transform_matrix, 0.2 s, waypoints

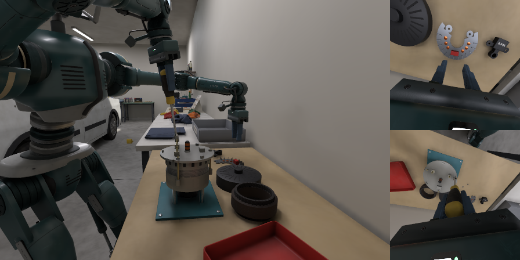R 373 39 344, 10 12 -99, -76 65 1, 29. L 574 338 134, 0 0 -100, -46 89 0, 38. Base. Camera 595 -518 327, -24 95 -19, 97 24 0
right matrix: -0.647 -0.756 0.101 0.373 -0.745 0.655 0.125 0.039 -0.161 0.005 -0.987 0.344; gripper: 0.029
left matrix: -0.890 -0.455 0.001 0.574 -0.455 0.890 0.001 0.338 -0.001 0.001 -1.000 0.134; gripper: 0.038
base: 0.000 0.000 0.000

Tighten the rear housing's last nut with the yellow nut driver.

right matrix: -0.649 -0.754 0.101 0.373 -0.744 0.657 0.125 0.039 -0.161 0.005 -0.987 0.343; gripper: 0.000
left matrix: -0.890 -0.456 0.001 0.574 -0.456 0.890 0.001 0.339 -0.001 0.001 -1.000 0.133
